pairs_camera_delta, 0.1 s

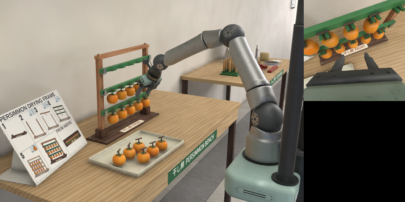R -47 -41 1842, -41 64 65, 73 -20 65, 62. Base. Camera 714, 0 -96 -29

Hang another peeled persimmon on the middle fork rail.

position x=+4 y=+30 z=-43 rotation rx=+0.1 ry=+1.9 rz=+0.6 | base forward=+0 left=+0 turn_left=+0.0
